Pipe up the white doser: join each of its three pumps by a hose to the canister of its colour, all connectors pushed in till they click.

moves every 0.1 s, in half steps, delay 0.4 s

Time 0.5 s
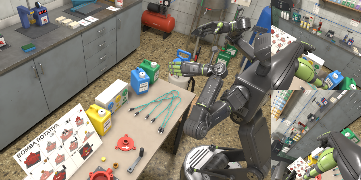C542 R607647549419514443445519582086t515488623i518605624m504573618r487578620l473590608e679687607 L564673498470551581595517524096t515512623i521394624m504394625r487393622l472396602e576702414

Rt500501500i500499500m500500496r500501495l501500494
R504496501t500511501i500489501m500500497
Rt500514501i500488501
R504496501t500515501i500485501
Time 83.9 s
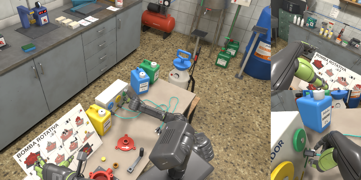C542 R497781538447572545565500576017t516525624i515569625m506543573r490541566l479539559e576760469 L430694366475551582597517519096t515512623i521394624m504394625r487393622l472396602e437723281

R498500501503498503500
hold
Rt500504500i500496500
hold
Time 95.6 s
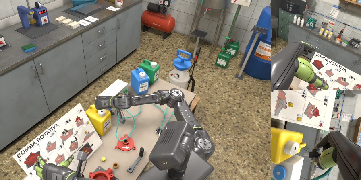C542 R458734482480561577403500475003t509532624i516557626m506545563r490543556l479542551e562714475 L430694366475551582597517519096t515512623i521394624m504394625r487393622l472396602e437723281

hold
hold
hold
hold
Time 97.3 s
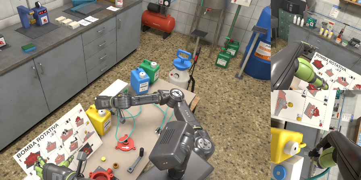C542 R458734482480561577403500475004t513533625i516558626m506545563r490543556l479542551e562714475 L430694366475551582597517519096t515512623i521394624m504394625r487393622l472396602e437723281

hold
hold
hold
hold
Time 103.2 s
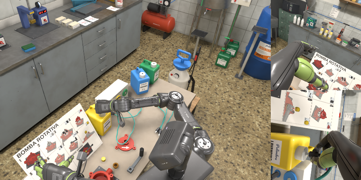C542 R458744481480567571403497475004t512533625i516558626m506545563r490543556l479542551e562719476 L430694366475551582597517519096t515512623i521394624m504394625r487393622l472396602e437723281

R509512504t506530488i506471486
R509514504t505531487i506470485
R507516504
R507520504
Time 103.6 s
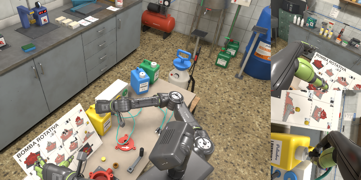C542 R458744481480567571403497475004t512533625i516558626m506545563r490543556l479542551e562719476 L430694366475551582597517519096t515512623i521394624m504394625r487393622l472396602e437723281

R507520504
R507514504
hold
hold
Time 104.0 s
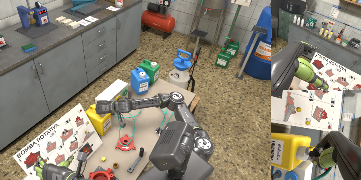C542 R458745480479566572403496475003t512533625i516558626m506545563r490543556l479542551e563720476 L430694365475551582597517519096t515512623i521394624m504394625r487393622l472396602e438723281

R503508503t503516495i503483494
R499502502t501500500i500499500
R499500502t500498500i500502500
R501498504500500500500t500496500i499504500e500494500
R503488503500500506500t501492500i499510499m500500502r500499502l500499501e507496502
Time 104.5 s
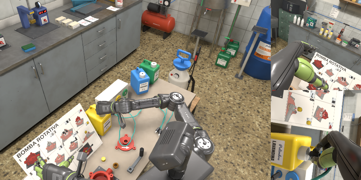C542 R458746481478566572403496475003t512534624i516558626m506545563r490543556l479542551e563721476 L430694366475551582597517519096t515512623i521394624m504394625r487393622l472396602e438723281

R505476503501500512500t502492500i499509499m500497504r500497503l500500503e511498503
R505474503502500514500t503495499i500505499m500500505r500498506l500499503e518502505
R507474502502500514500t502501500m500500504r500499504l501497504
R504482501501500510500i500499500m500501507l501498505
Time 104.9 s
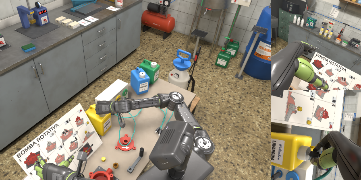C542 R458745481479567571403496475009t512529625i515561626m506545563r490543556l479542551e563720476 L430694366475551582597517519096t515512623i521394624m504394625r487393622l472396602e437723282

Rt501503500i500499500r500500502l500500503
Rm500500505r500500502l500500503
Ri500499500r500500502
Rr500500502
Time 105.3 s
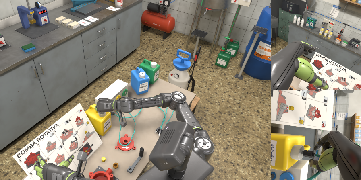C542 R459740482473563572404487475017t514524624i515568625m507544568r490540561l479539555e566720477 L430694366475551582597517519096t515512623i521394624m504394625r487393622l472396602e438723281

R506498500r500500502
R508498500t500504500i500495500r500500502
hold
R504498499t500504500i500494500
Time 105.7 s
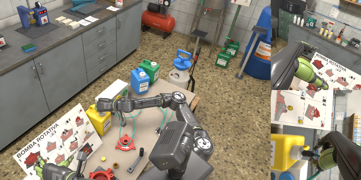C542 R458740482472563572404486475014t515527624i515568625m507544574r490540564l479539559e566721477 L430694366475551582597517519096t515512623i521394624m504394625r487393622l472396602e438723281

Rt500504500i501494500
Rt500504500i501494500
Rt500504500i501494500
Rt500499500i501494500
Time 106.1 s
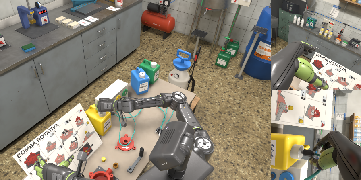C542 R459740482472563572404486475009t515530624i515563626m507544574r490540566l479539559e567721477 L430694366475551582597517519096t515512623i521394624m504394625r487393622l472396602e438723281

Rt500501500i500496500
Rt501507498i501494498m500500499
Rt501513496i501490495m500500497r500500497l500500498
R504502501i501492496l501500497
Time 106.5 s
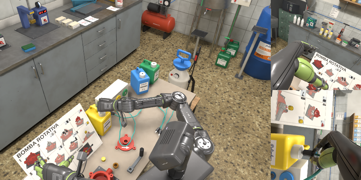C542 R459740482472563572404486475003t515533625i516557626m507544574r490540566l479539559e567721477 L430694366475551582597517519096t515512623i521394624m504394625r487393622l472396602e438723281

R503512503t501508498i501493498m500500497r500500497
R502522506t501508498i501492497m500500497r500500497l501501497
R502528508t502509498i502490497m500500497
R502534508t503509498i502488496m500500497r500501498
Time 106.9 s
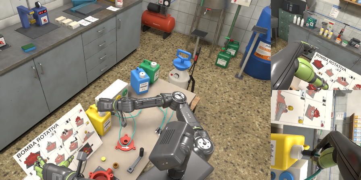C542 R459740482472563572404486475000t515535624i516554625m507544572r490540564l479539558e567721477 L430694366475551582597517519096t515512623i521394624m504394625r487393622l472396602e438723281

R505536509t503507498i502490496l500501499
R507536508t503508498i502487496r499501499
R510534507496502495500t504509497i502485495m500500499r499501499
R510534507t505509497i503483494r500501498l500500499
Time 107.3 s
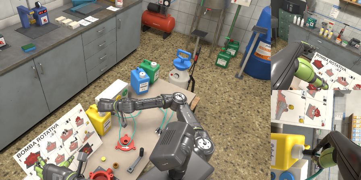C542 R459741482471562573404485474000t513537623i516557626m507544569r490540561l479540555e567722477 L430694365474551582597517519096t515512623i521394624m504394625r487393622l472396602e438723281

R507534504t505510497i504481493m500500498
R503534503t505510497i504480493l500500499
Rt505512496i504479492r500501499
R503528510i503478492m500501498r499501498l500501499
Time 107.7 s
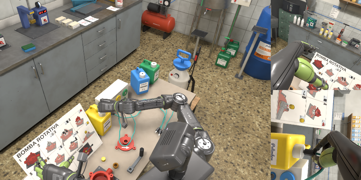C542 R460742482470561573405484475000t511539623i515560627m507544567r490541560l479541554e568723477 L430694365474551582597517519096t515512623i521394624m504394625r487393622l472396602e438723281

Rt504513495i503477491l500501498
hold
hold
R499510504m500500499
R496496501t504506497i503485494m500499501r500499502l500499501
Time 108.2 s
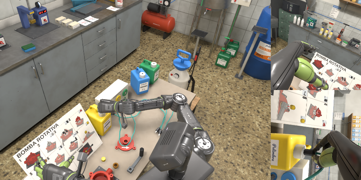C542 R459743482470562573405484475000t512540623i516559626m507545564r490543557l478541552e568724477 L430694365475551582597517519096t515512623i521394624m504394625r487393622l472396602e438723281

R498494499t503494500i501500498m500497505r500499504l501497503
Rt502487501i499511499m499499509r500498508l501498507
Rt501486502i498513500
R504496499t501487502i498512501m500501505r500499505l500500504
Rt500495501i499504501l500500502
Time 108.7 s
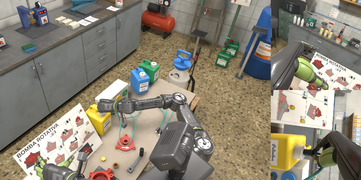C542 R459742482472563572404486475000t514539623i516557626m507545564r490542557l478542551e567723477 L430694366475551582597517519096t515512623i521394624m504394625r487393622l472396602e438723281

Rt500499500m500500502
R502496501t500502500i500499500
R503496503
hold
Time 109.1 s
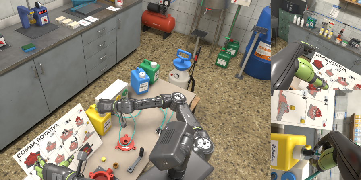C542 R459742482472563572404486475016t515525625i515569625m506544572r490540565l479539558e566722477 L430694366475551582597517519096t515512623i521394624m504394625r487393622l472396602e438723281

hold
hold
R504494499
R505490494
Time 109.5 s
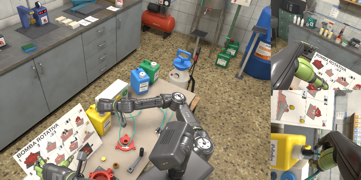C542 R459742482472563572404486475017t515524625i515569626m506544574r490540566l478539559e566722477 L430694366475551582597517519096t515512623i521394624m504394625r487393622l472396602e438723281

R511474480
R517458464
R527440450498500501500e501458498
R538432443496502499500
R558438456485506498500
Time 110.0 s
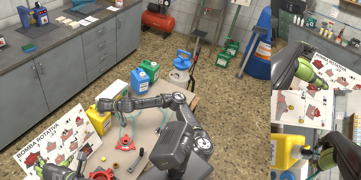C542 R459740481472563572404486475016t516525625i515569626m506544574r490540566l478539559e566722477 L430694366475551582597517519096t515512623i521394624m504394625r487393622l472396602e438723281

R578454473474510497500
R586470489468514497500
R588482501466516497500
R585488506466516497500
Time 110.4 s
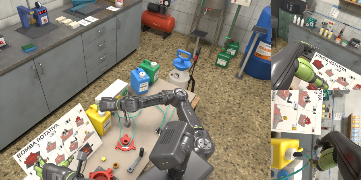C542 R465728470473565571404486477016t515525625i515569626m506544574r490540566l478539559e567714476 L430694366475551582597517519096t515512623i521394624m504394625r487393622l472396602e437723281

R586490508466514497500
R586496510465514496500
R586502515465514496500e578506496
R585510521466514497500
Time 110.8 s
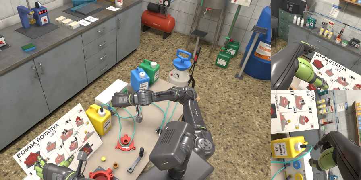C542 R484722467480581556402483490016t515525625i515569626m506544574r490540566l478539559e578711478 L430694366475551582597517519096t515512623i521394624m504394625r487393622l472396602e437723281

R587516527466516497500
R587528535465514496500
R585536542466514497500
R580546547468514499500
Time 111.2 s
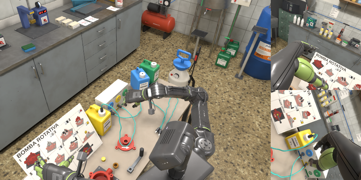C542 R503723469486593535401484505016t515525625i515569626m506544574r490540566l478539559e594712478 L430694366475551582597517519096t515512623i521394624m504394625r487393622l472396602e437723282

R577552550470512496500
R572556554472512498500
R568560555474512497500
R570564553474510497500
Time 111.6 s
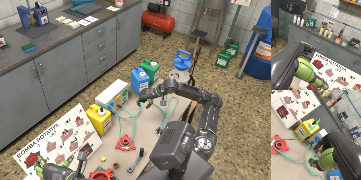C542 R522730475490599512403488520016t515525625i515569626m506544574r490540566l478539559e614718473 L430694366475551582597517519096t515512623i521394624m504394625r487393622l472396602e437723282

R567566551474512497500
R560574543474512497500
R553584530474510497500
R537590512477510498500
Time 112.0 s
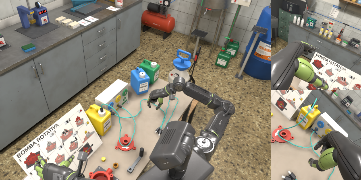C542 R538743486492599491405495530016t515525625i515569626m506544574r490540566l478539559e630723465 L430694366475551582597517519096t515512623i521394624m504394625r487393622l472396602e437723281

R520588496481508499500
R506574486487506498500
R499556484493504498500
R497530488496502499500
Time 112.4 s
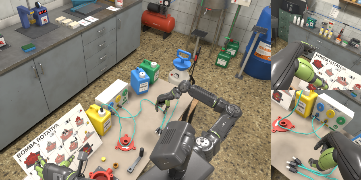C542 R551760493491596472407503538016t515525625i515569626m506544574r490540566l478539559e638724458 L430694366475551582597517519096t515512623i521394624m504394625r487393622l472396602e437723281

hold
hold
hold
hold
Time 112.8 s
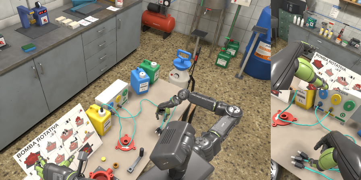C542 R552775490491593464409507541016t515525625i515569626m506544574r490540566l478539559e640725457 L430694366475551582597517519096t515512623i521394624m504394625r487393622l472396602e437723281

R499498498
R498500499
R496500499
hold
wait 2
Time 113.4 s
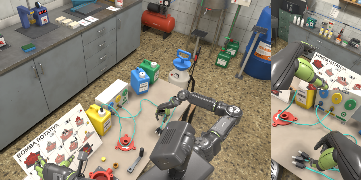C542 R552775490491592463409507541016t515525625i515569626m506544574r490540566l478539559e640725457 L430694366474551582597517519096t515512623i521394624m504394625r487393622l472396602e437723281

R494522493500514500500t500504499i501496499
R488548487500526500500t500510498i501490498m500500498r500500499l501500499
R487562483500528500500t500505499i500495499m500500499r501500500l501500500
R485562484502524499500t501509498i501492498m500500498r500500498l500500499
R487550485500516500500t499495501i499504501m500500501r500500501l500500501
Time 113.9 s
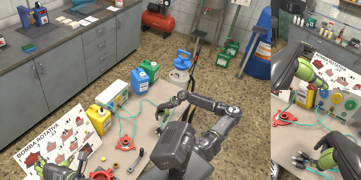C542 R551776490491592463409507541016t515525625i515569626m506544574r490540566l478539559e640725457 L430694366474551582597517519096t515512623i521394624m504394625r487393622l472396602e437723281

R492532488
R498522492500502500500m500500502
Rt499495501
Ri499504501
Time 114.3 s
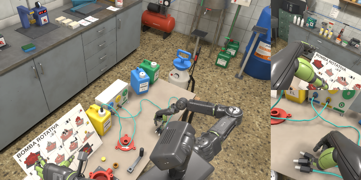C542 R548788487484593466419507558005t516532623i516562624m506544573r490540565l479539559e641726456 L430694366474551582597517519096t515512623i521394624m504394625r487393622l472396602e437723281

R502506499t500499500i499505501
Rt500501500i499506502
Ri499507502
R501510496499506496500
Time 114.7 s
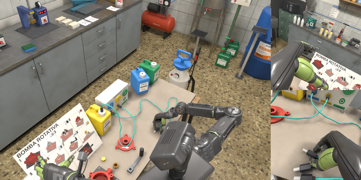C542 R547792485482593467421506561011t515527624i516563624m506543574r490540566l479539560e641727456 L430694366474551582597517519096t515512623i521394624m504394625r487393622l472396602e437723281

R502518491497516497500t500504500i499504502
R501520489497514497500t500506500i499499501
Rt500506500i500498501
Ri500496501
